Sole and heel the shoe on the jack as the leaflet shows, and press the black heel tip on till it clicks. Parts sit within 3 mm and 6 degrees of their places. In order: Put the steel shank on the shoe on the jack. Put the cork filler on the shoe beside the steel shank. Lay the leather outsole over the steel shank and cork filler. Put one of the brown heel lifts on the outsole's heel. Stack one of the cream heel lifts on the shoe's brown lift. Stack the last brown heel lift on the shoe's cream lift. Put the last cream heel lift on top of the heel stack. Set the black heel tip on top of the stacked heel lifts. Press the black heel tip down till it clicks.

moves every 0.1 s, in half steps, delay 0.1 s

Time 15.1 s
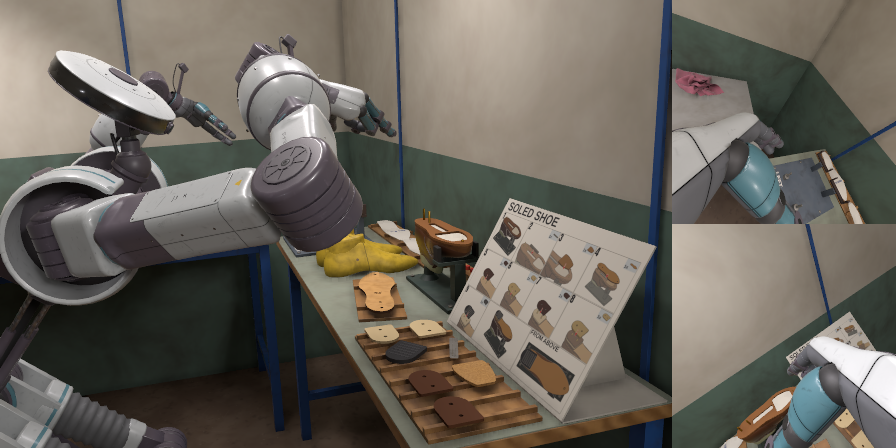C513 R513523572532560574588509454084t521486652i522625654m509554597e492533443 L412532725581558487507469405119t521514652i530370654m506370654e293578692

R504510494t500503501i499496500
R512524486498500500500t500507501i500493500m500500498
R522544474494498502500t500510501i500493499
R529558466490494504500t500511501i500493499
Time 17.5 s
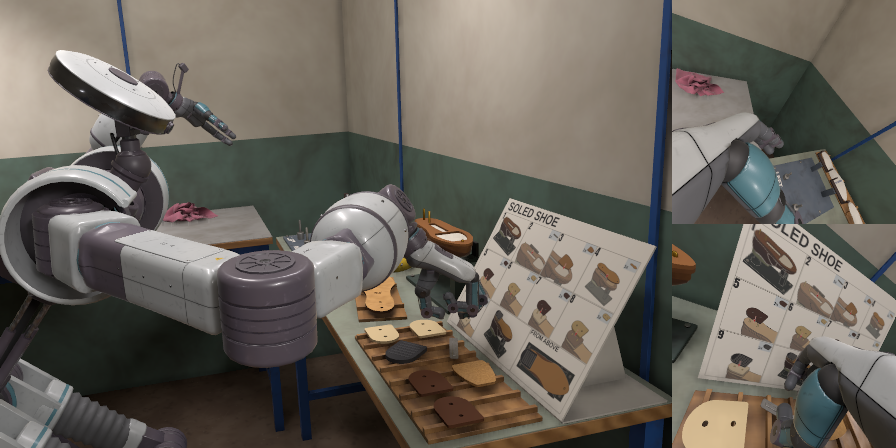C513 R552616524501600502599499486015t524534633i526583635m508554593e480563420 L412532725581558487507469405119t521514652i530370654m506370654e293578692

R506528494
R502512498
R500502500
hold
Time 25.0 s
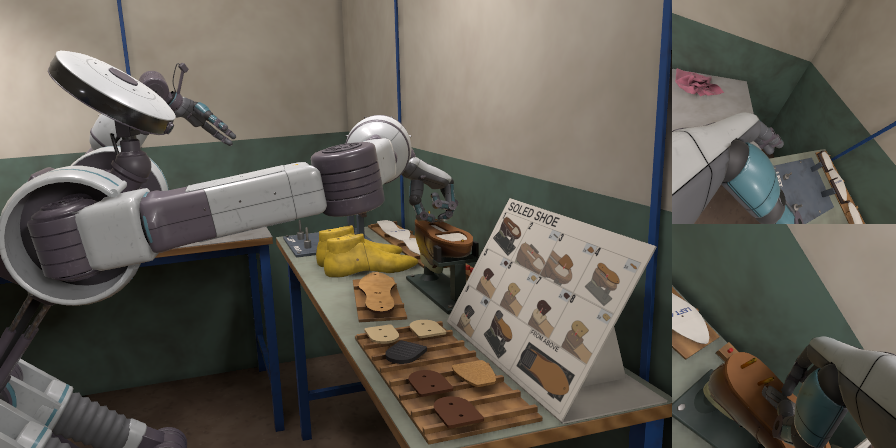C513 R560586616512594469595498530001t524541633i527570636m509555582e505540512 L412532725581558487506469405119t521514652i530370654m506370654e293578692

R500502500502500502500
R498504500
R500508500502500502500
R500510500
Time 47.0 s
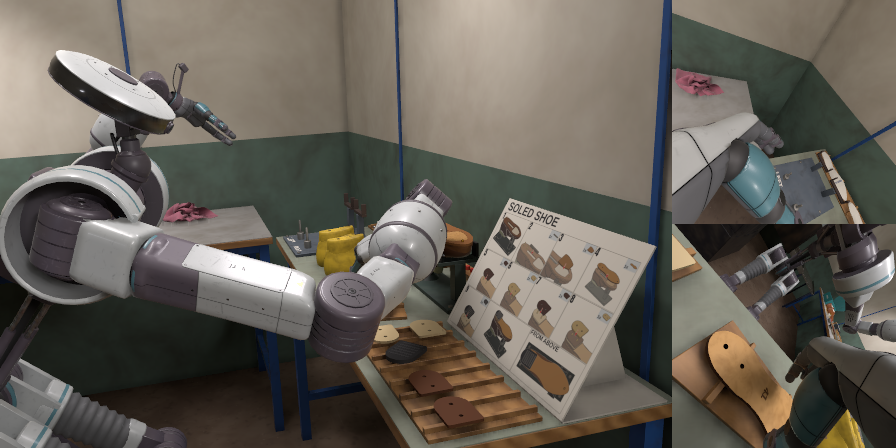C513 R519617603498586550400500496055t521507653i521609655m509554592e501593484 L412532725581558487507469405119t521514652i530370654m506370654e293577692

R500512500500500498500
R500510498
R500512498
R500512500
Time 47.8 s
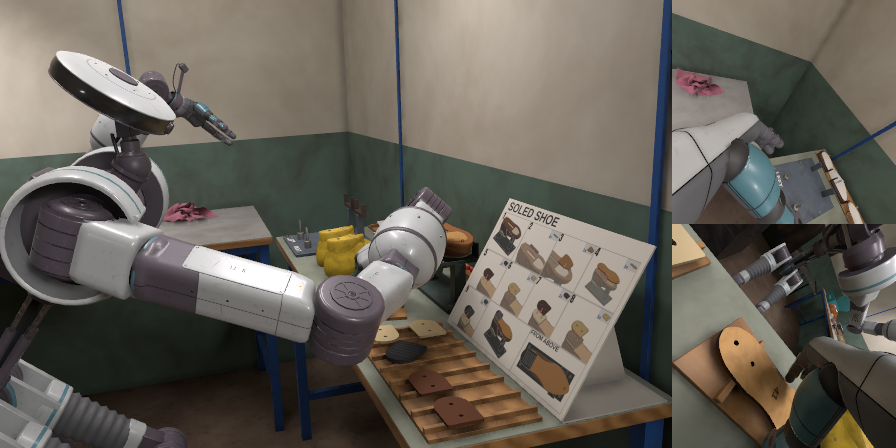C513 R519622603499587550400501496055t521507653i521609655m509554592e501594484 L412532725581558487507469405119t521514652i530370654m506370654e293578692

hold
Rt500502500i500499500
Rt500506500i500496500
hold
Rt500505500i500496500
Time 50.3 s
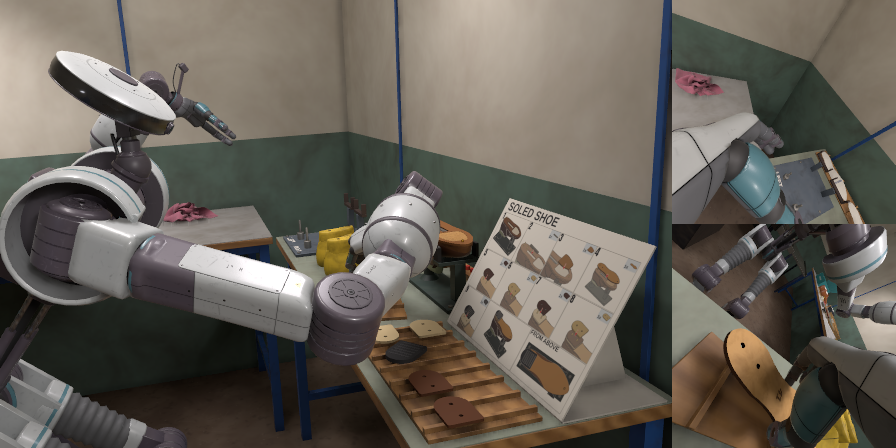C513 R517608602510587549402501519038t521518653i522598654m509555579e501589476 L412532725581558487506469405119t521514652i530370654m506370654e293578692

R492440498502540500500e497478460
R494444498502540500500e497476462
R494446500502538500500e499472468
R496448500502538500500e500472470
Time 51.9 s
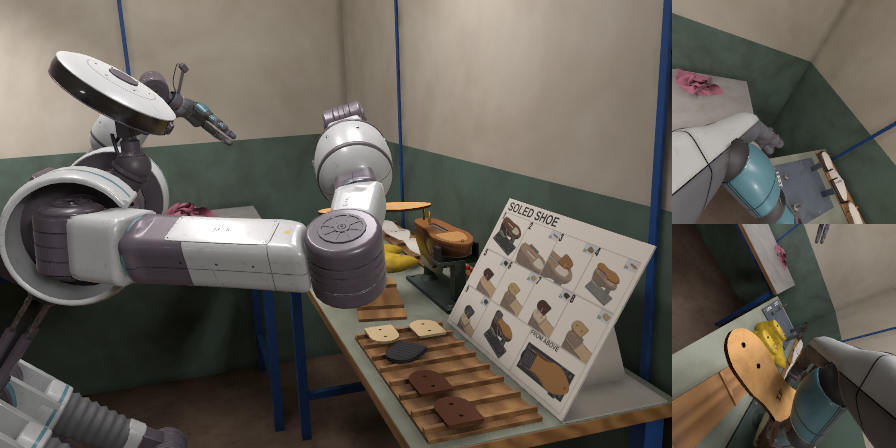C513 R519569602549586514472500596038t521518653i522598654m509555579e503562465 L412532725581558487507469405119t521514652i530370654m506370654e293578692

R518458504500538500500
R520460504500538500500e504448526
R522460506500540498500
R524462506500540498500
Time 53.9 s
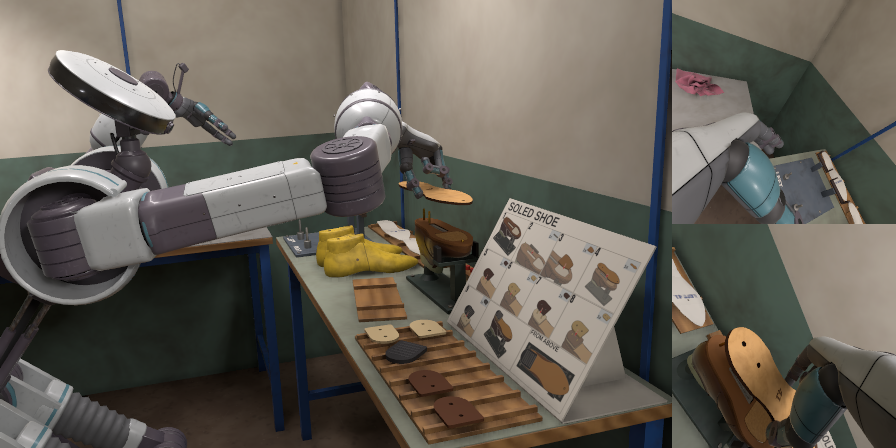C513 R556564607521586454591500542038t523518653i522598654m509555579e506538508 L412532725580558487507469405119t521514652i530370654m506370654e293577692

R528556508500526500500e497520536
R520544508500514498500
R510524502
hold
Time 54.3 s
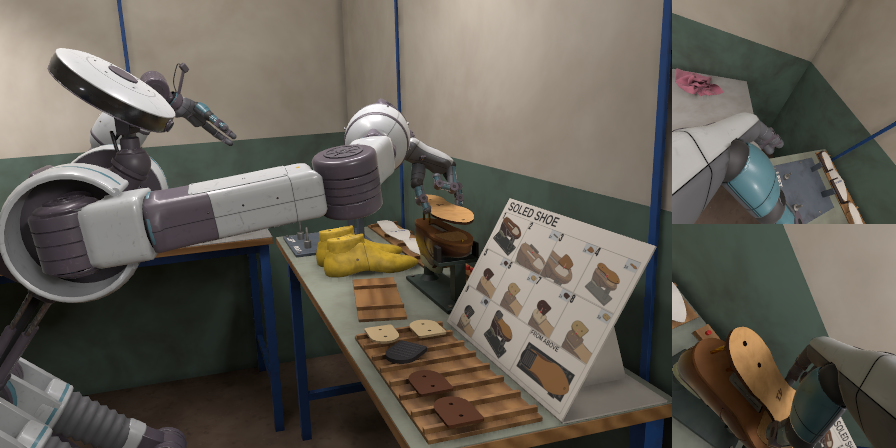C513 R561574609513586451597501526038t523518653i522598654m509555579e505542516 L412532725580558487507469405119t521514652i530370654m506370654e293577692

hold
hold
R496510506494498500500
R494518510490498500500
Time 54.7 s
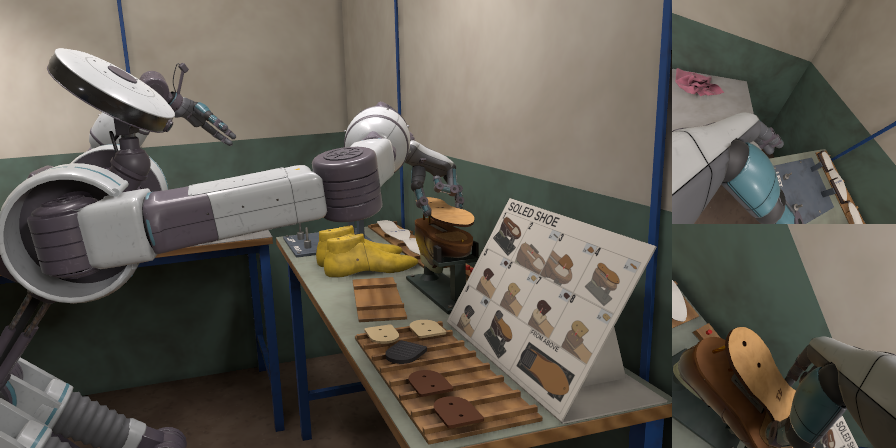C513 R561575608513586451596500527038t523518653i522598654m509555579e505543516 L412532725581558487507469405119t521514652i530370654m506370654e293577691

R494516510492498500500
hold
hold
hold
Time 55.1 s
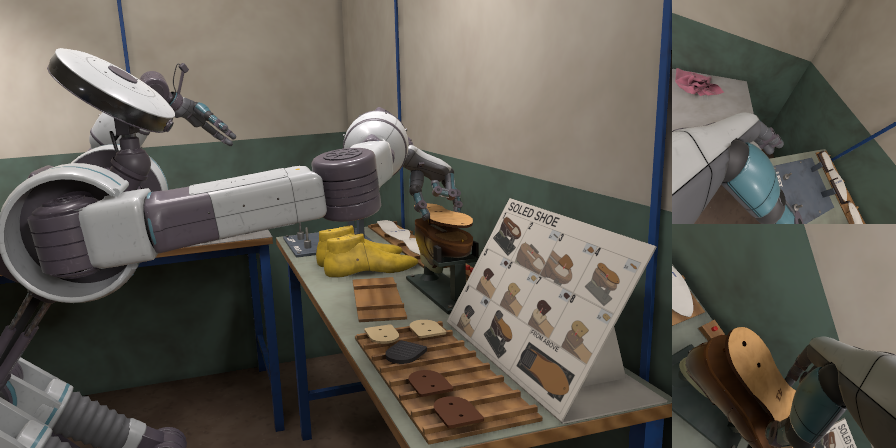C513 R560578610514584447596502528038t523518653i522598654m509555579e505543519 L412532725581558487507469405119t521514652i530370654m506370654e293577691

hold
Rt501525495
hold
hold
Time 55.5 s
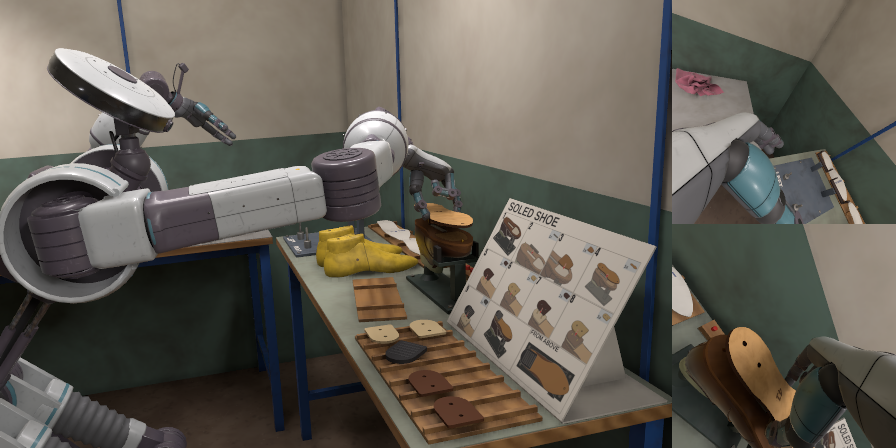C513 R560578610514584447596502528038t523519653i522598654m509555579e505543519 L412532725581558487507469405119t521514652i530370654m506370654e293577691

hold
R500502500498500498500
R500504502
R498508502
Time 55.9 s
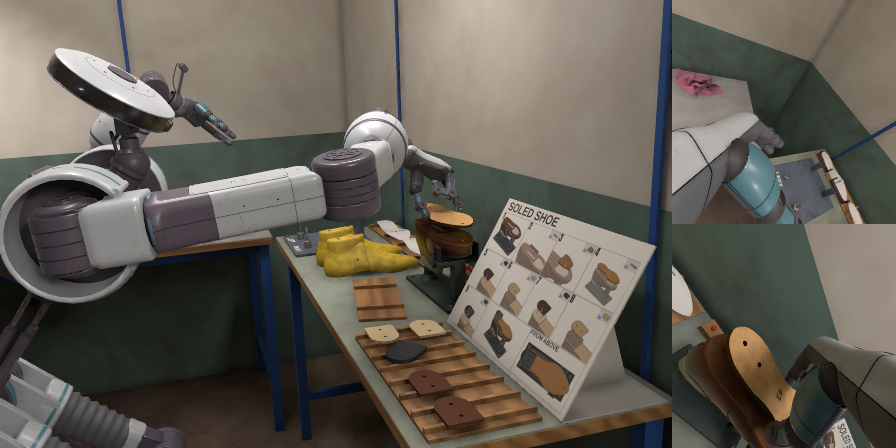C513 R560578610515583447596501528038t523519653i522598654m509555579e505543519 L412532725581558487507469405119t521514652i530370654m506370654e293577691

R498510500
R500512500t500524496
R500512500
R500512500
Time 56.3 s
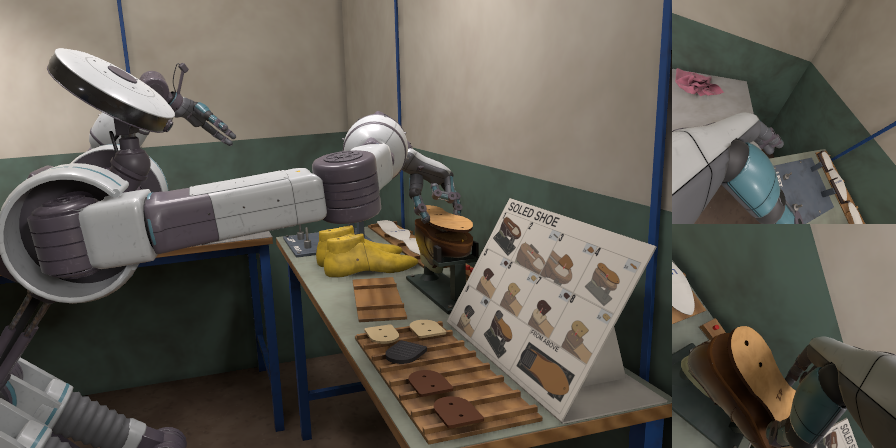C513 R560580610515583447596501528038t523519653i522598654m509555579e505544519 L412532725581558487507469405119t521514652i530370654m506370654e293577691

R500512500
R500512500
R500512500
R500512500
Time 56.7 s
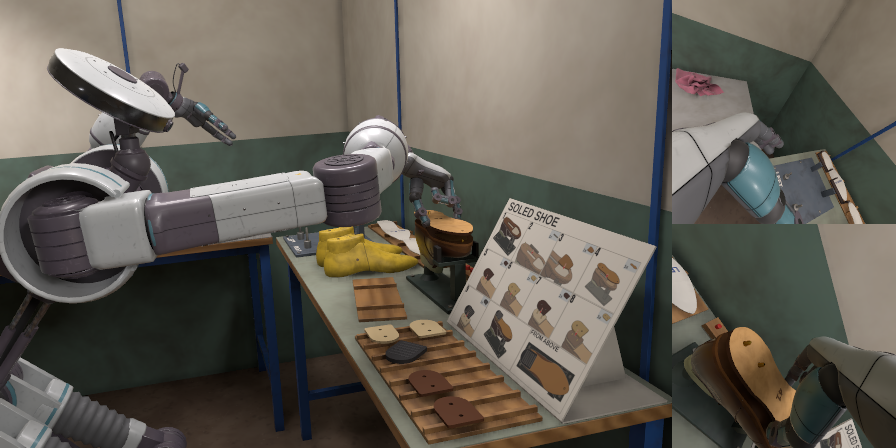C513 R560583610514583447596501528038t522519653i522598654m509555579e505546519 L412532725581558487507469405119t521514652i530370654m506370654e293577691

R500512500
R500510500
hold
hold
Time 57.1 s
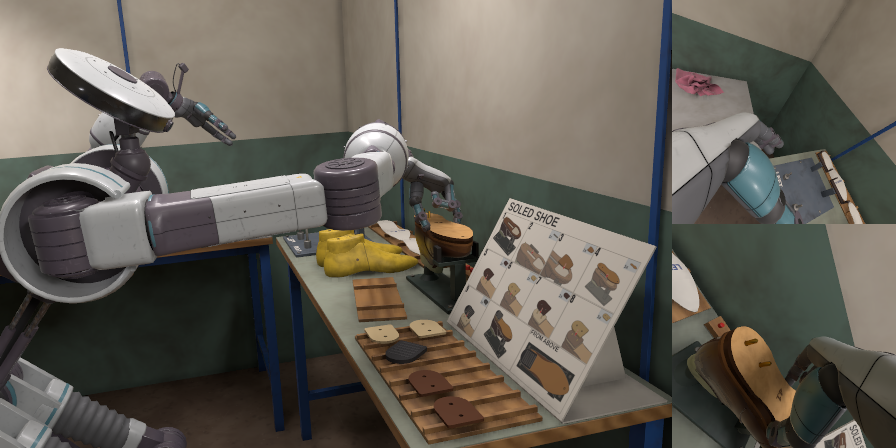C513 R560585610514583447596501528038t522519653i522598654m509555579e505547519 L412532725581558487507469405119t521514652i530370654m506370654e293577691

hold
R500500500t500516498i502484498
Rt500504500i500496500
Rt500499500i500501500
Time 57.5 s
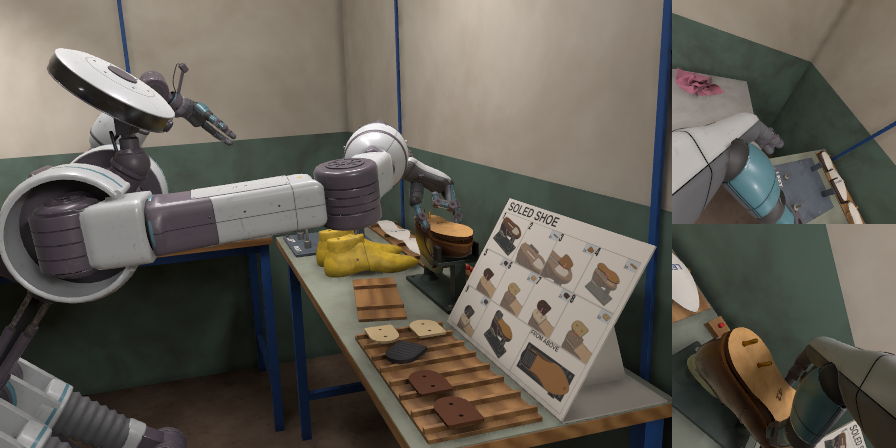C513 R560585610514583447596501528039t522518653i522598654m509555579e505547519 L412532725581558487507469405119t521514652i530370654m506370654e293577691

hold
Ri500501500
Rt500499500
Rt500497500i500503500
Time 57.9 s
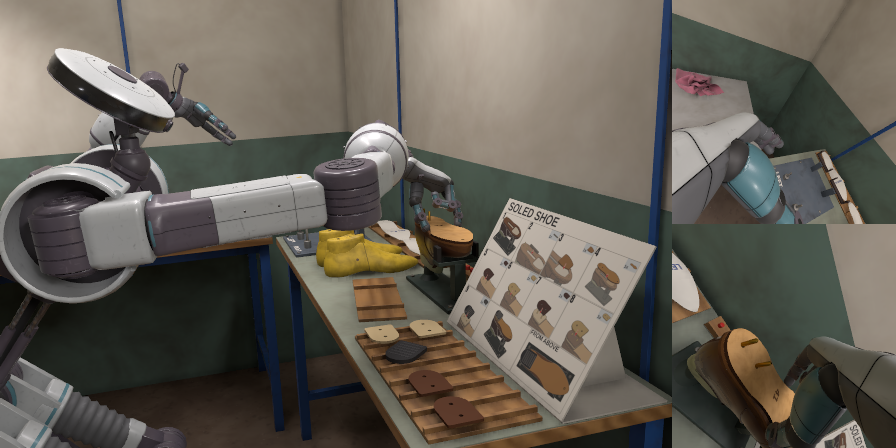C513 R560585610515583447596501528041t522517653i522600655m509555579e505548519 L412532725581558487507469405119t521514652i530370654m506370654e293577691

Rt500492500i500507500m500499505
Rt499491500i500509500m500498509
Ri500506500m500499511
hold
Rm500501505
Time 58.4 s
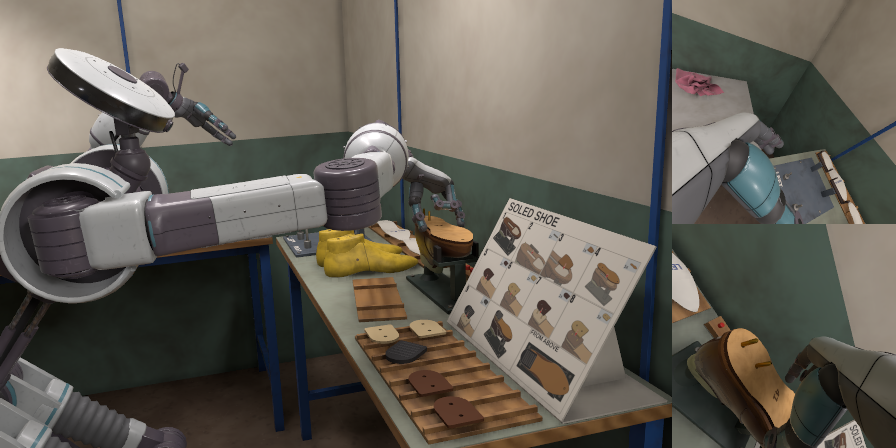C513 R560585610515583447596501528053t522508653i521609655m509554589e505548519 L412532725581558487507469405119t521514652i530370654m506370654e293577691

hold
Rm500500502
hold
hold
R498480494t500502500i500498500
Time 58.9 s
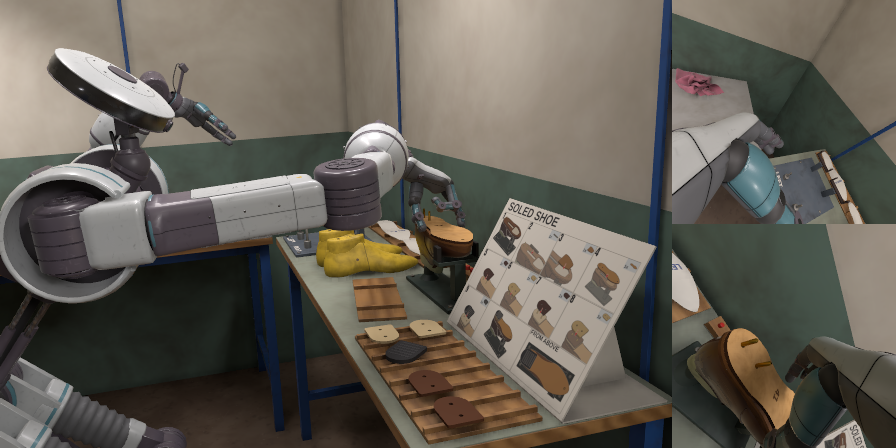C513 R560585610515583447596501528054t521507653i521609655m509554593e505548519 L412532725581558487507469405119t521514652i530370654m506370654e293577691

R496462484504500502500t500506500i500494500m500500499e502476478
R493450458510500502500t500502500i500499500m500500501e505464442
R489456430516500504500i499500500e509462410
R484470404520502506500i500501500m500500501e508480378
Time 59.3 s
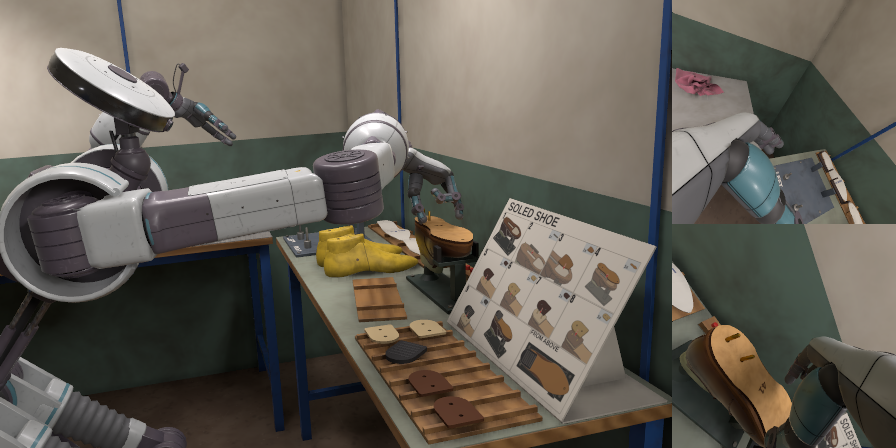C513 R559578605514585450596500528049t522510653i521606655m509554593e505543514 L412532725581558487506469405119t521514652i530370654m506370654e293577691

R480486388524502510500e504504354
R480498382528500510500
R480508380530500510500
R478516382530502512500e477550344
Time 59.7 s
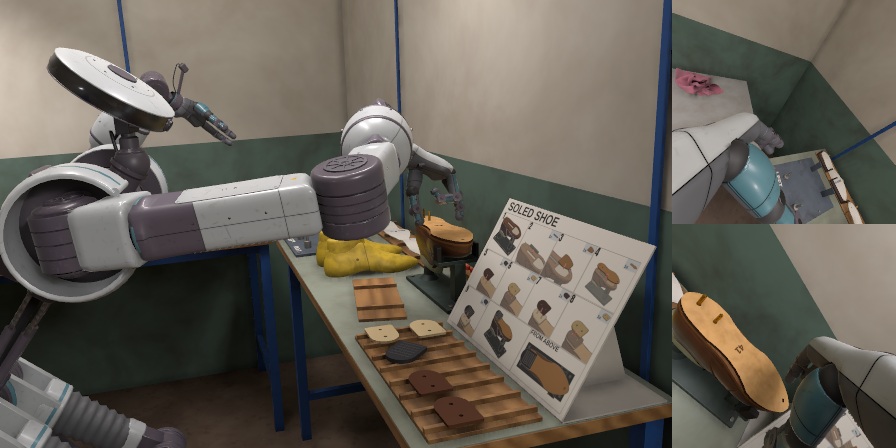C513 R554576581510594468596500528051t522509653i521606655m509554593e505546478 L412532725581558487506469405119t521514652i530370654m506370654e293577691

R480518382532502511500e465550345
R480522382534500511500e454558347
R480526382534500511500e442574349
R480530382536500511500e428570353
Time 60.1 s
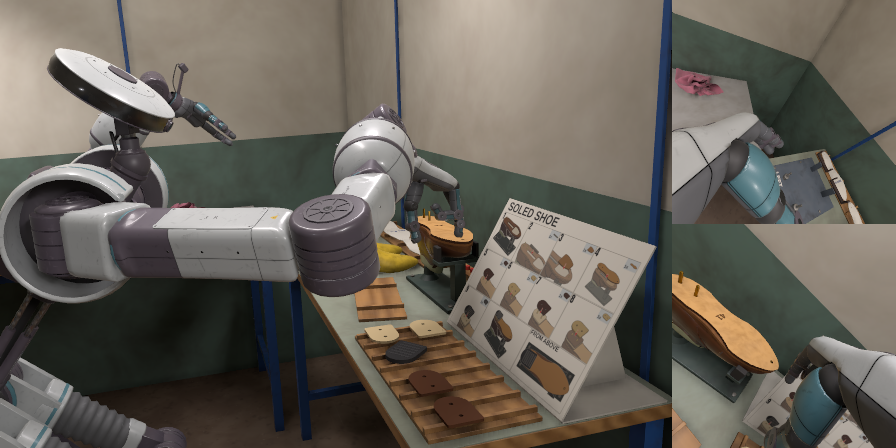C513 R551579561504599488596499528051t522509653i521606655m509554593e500554454 L412532725581558487506469405119t521514652i530370654m506370654e293577691

R480534384536500511500
R480534384536502513500
R478538384536502513500
R480540386536500511500e382528372
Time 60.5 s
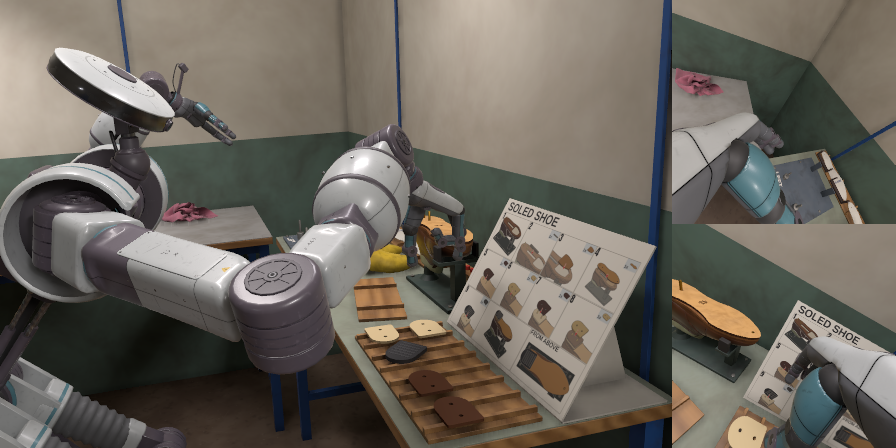C513 R546586536495599516596500528051t522509653i521606655m509554593e478568419 L412532725581558487506469405119t521514652i530370654m506370654e293577691

R480544386534500509500e374514380
R480544388534500509500
R480546390534500511500
R480552392532500511500
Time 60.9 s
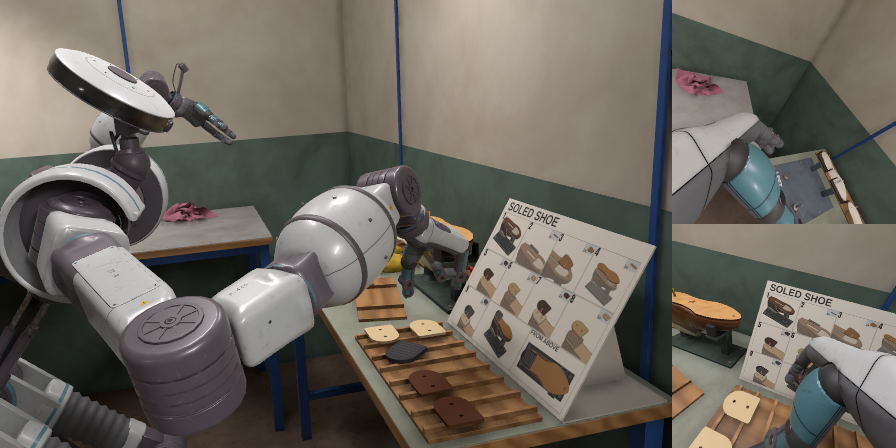C513 R542594517490593536596499528051t522509653i521606655m509554593e458570401 L412532725581558487506469405119t521514652i530370654m506370654e293577691

R482556394530500510500
R482558398528500508500
R484558406526500506500
R485558422520500506500
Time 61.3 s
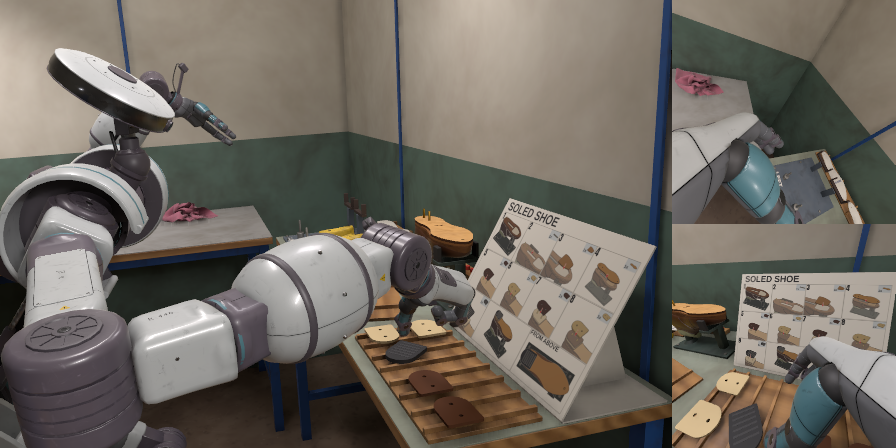C513 R538604497485583554596499528051t522509653i521606655m509554593e435567387 L412532725581558487506469405119t521514652i530370654m506370654e293577691

R489556438514500506500
R491548460510500504500
R496538478
R498522492
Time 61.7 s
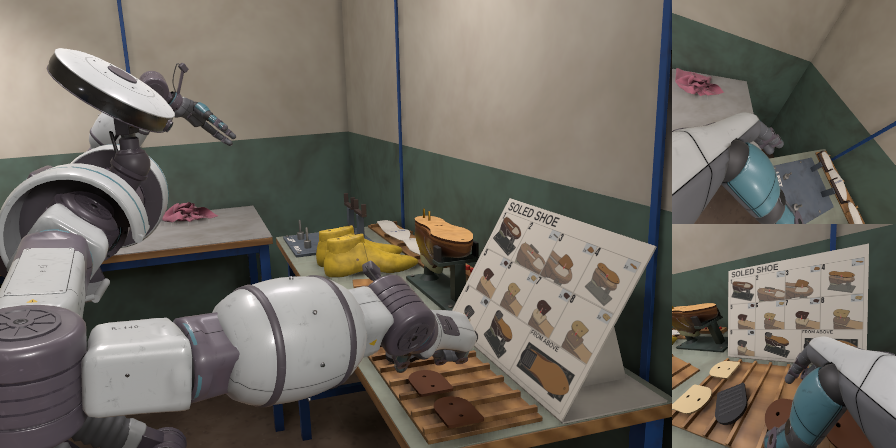C513 R536614486483577562596499528051t521509653i521606655m509554593e425563383 L412532725581558487506469405119t521514652i530370654m506370654e293577691

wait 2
R500500500
Rt500501500
R500506500t500505500i500495500m500500499
R500510502t500501500i500499500
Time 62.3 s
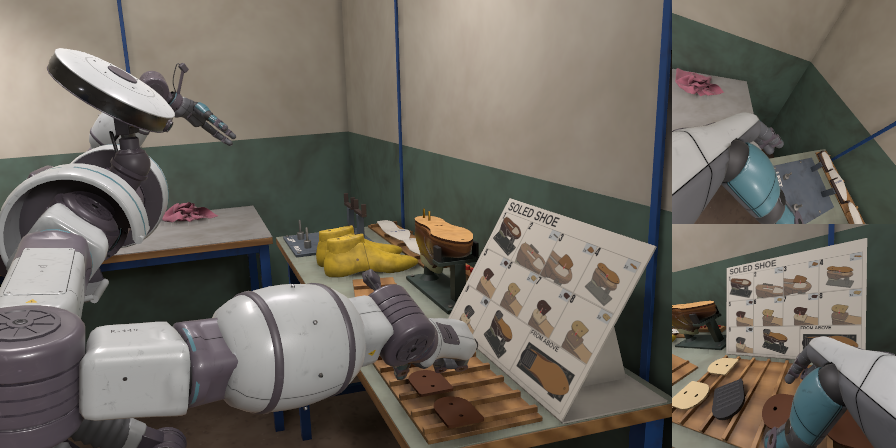C513 R535616485482577562596499528050t521510653i521606655m509554593e424563383 L412532725581558487507469405119t521514652i530370654m506370654e293577691

R502512502
R502512500
R500512500502500502500
R500514500
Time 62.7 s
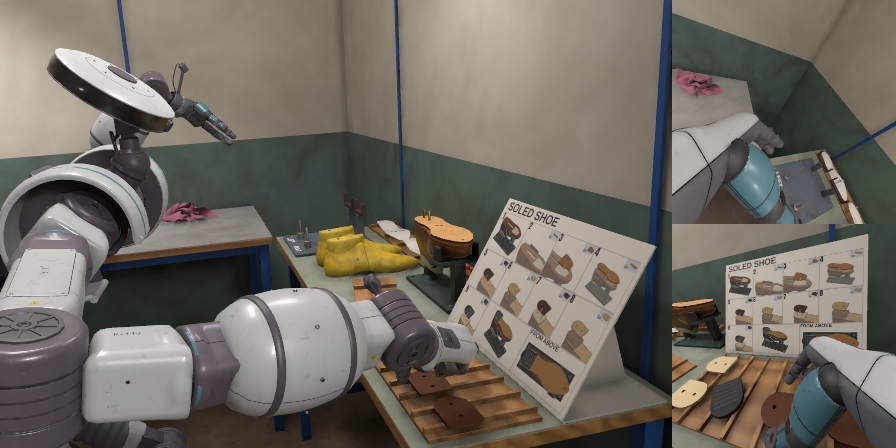C513 R536618486483577562596499528048t521511653i521605655m509554592e425564383 L412532725581558487507469405119t521514652i530370654m506370654e293577691

R500514500500500500500
R500512500
R500510502
R500512502
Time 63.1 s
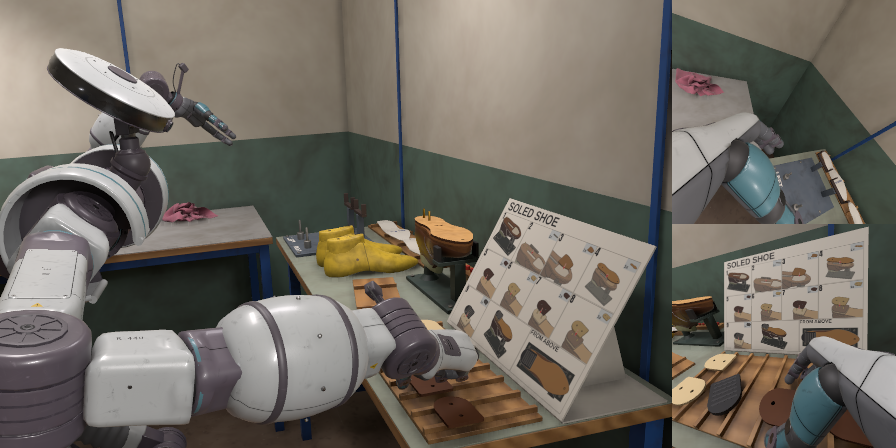C513 R536621485482576562596500528049t521511653i521605655m509554592e425564383 L412532725581558487507469405119t521514652i530370654m506370654e293577691

R500510500
hold
hold
hold
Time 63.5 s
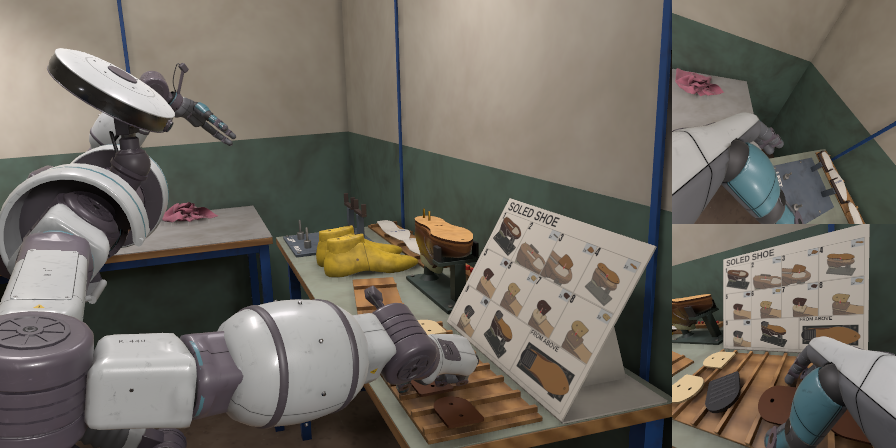C513 R536623486482576562596500528049t521511653i521605655m509554592e425565383 L412532725581558487507469405119t521514652i530370654m506370654e293577691

Rt500503500i500497500
Rt500505500i500495500
Ri500495500
Rt500505500i500495500
Rt500504500i500495500
Rt500504500i500495500
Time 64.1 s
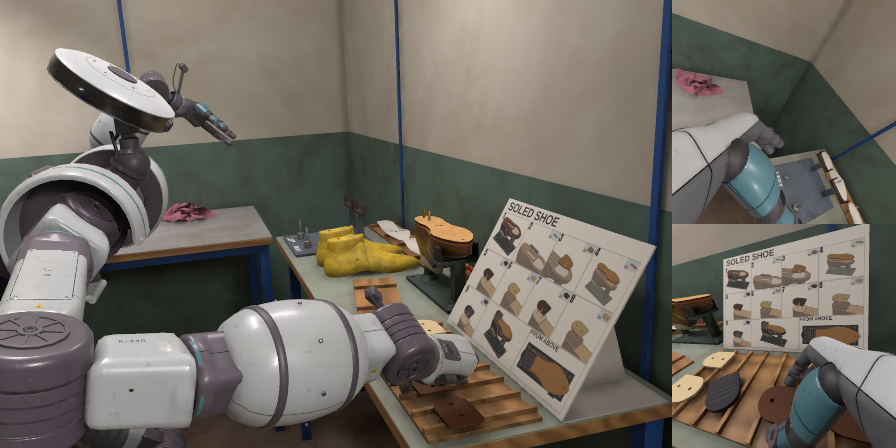C513 R536623486482576562596500528040t521516653i521599655m509554592e425565383 L412532725581558487507469405119t521514652i530370654m506370654e293577691

Rt500504500i500495500
Rt500504500i500499500
Rt500503500i500497500
Rt501507499i501492499m500500497
Rt501510499i502487499m500499496
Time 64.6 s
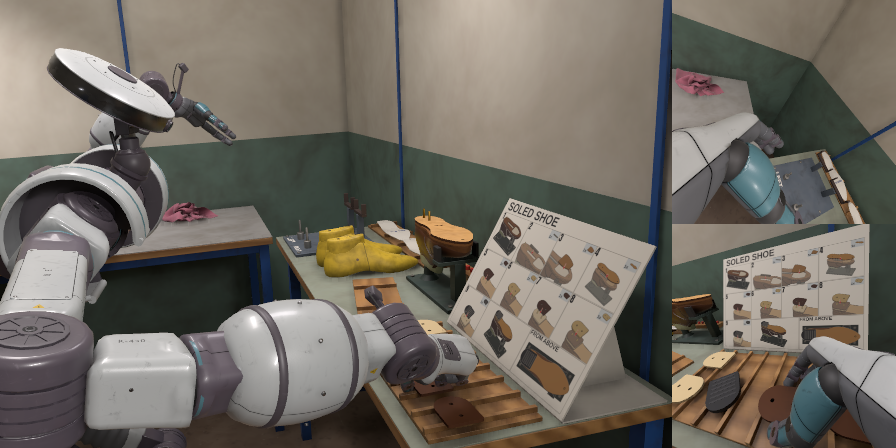C513 R536623486482576562596500528036t521519653i521596655m509554592e425565383 L412532725581558487507469405119t521514652i530370654m506370654e293577691

Rt501510499m500500496
Rt500512498i501487498m500500496
Rm500500496
Rm500500496
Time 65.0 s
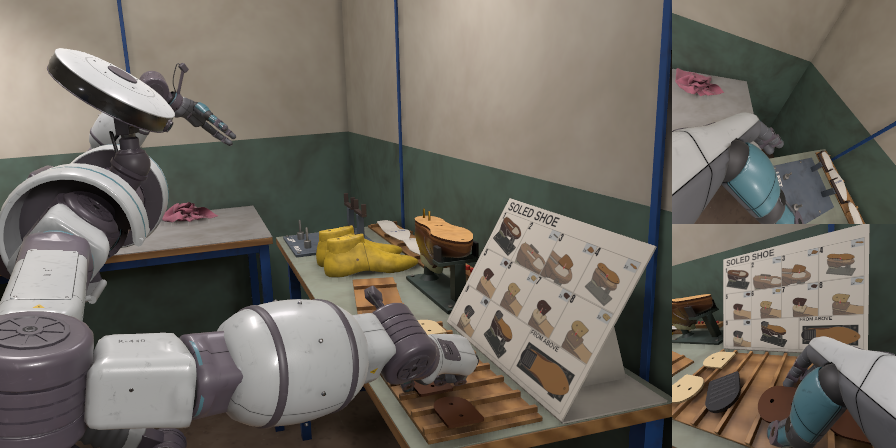C513 R536623486482576562596500528035t521519653i521594655m509554587e425565383 L412532725581558487507469405119t521514652i530370654m506370654e293577691

Rt501513499m500500496
hold
R500492506m500500496
R502478518
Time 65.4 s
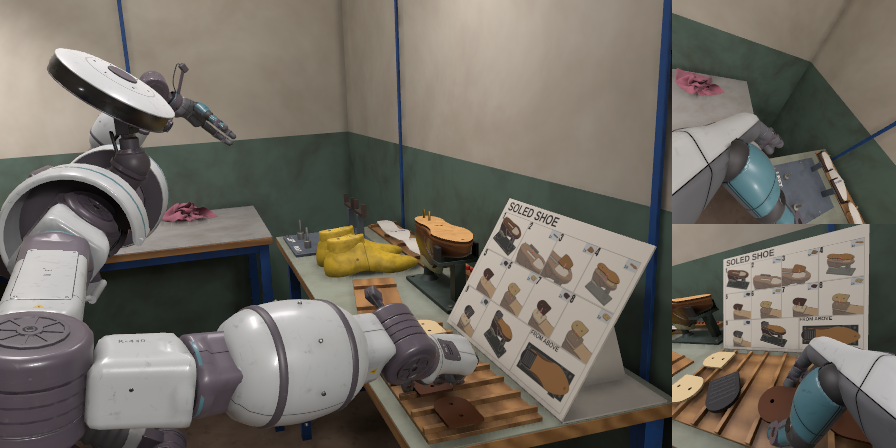C513 R536623486482576562596500528035t521519653i521594654m509554582e425565383 L412532725581558487507469405119t521514652i530370654m506370654e293577691

R505464536
R509454556m500502498e530506512
R511448572
R513444586
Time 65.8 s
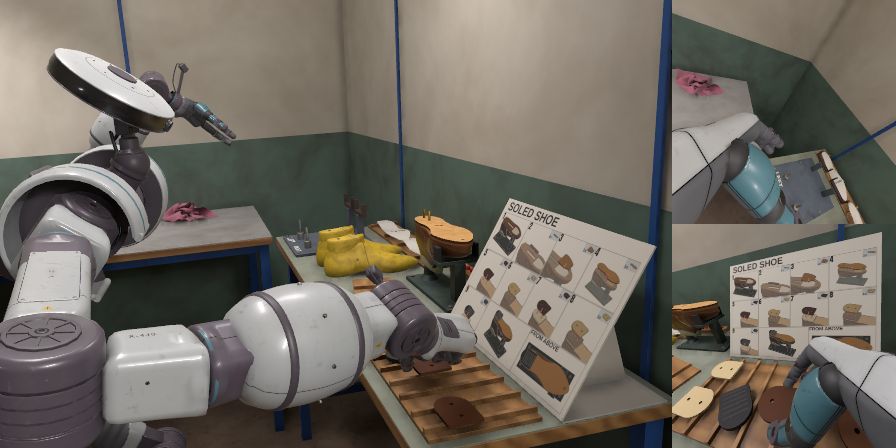C513 R537615494482576562596500528035t521519653i521594654m509555579e428566384 L412532725581558487507469405119t521514652i530370654m506370654e293577691

R512446596
R514446600
R514448600
R514450600
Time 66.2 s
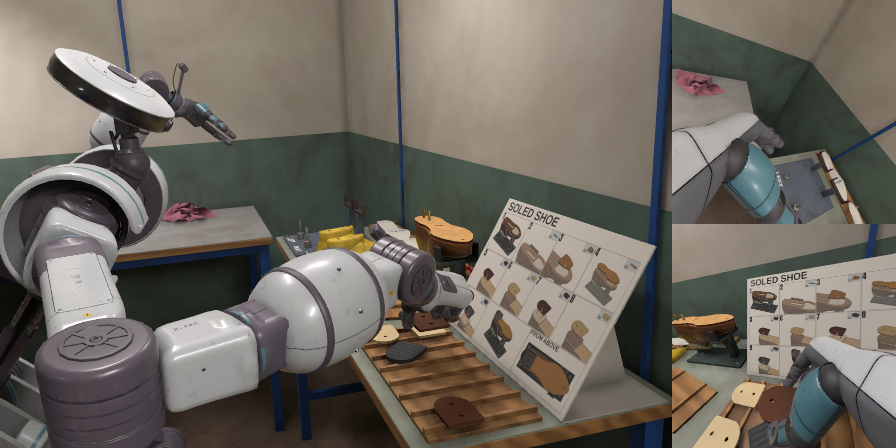C513 R539604513482576562596500528036t521519653i521594654m509556579e440571390 L412532725580558487507469405119t521514652i530370654m506370654e293577691

R512452600e575518549
R512454602e577512553
R514454602e579510559
R514456604e581510567
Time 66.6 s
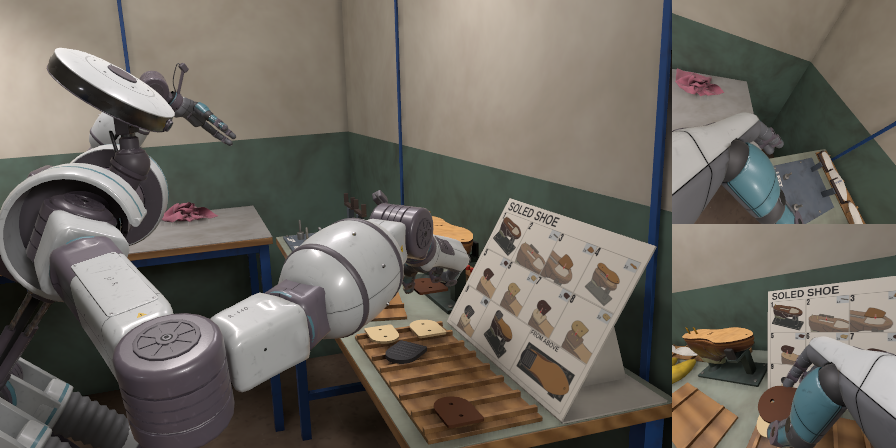C513 R542594534482576562596500528036t521519653i521594654m509556579e456575400 L412532725580558487507469405119t521514652i530370654m506370654e293577691

R514456604e579506571
R514456604e577504575
R514458602e573500577
R512460604502502500500e571496583
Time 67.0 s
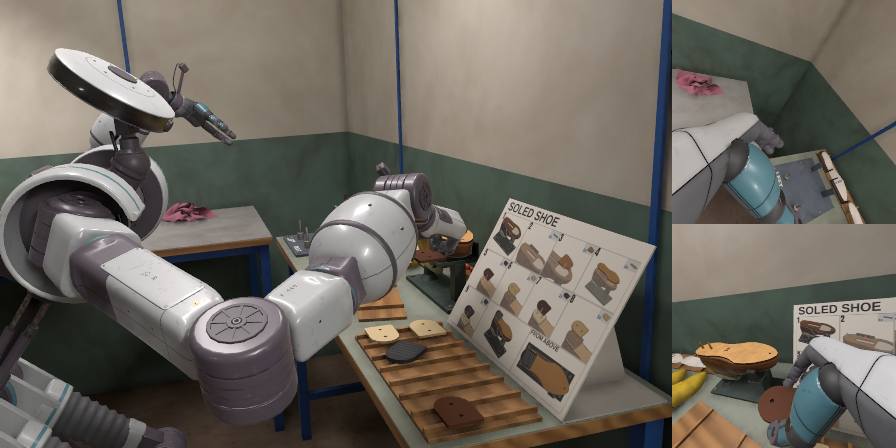C513 R545585555482576562596500528036t521519653i521594654m509556579e472576414 L412532725580558487507469405119t521514652i530370654m506370654e293577691

R514460604e567494585
R514462606e565490589
R514464606e561488591
R512466606e555486591
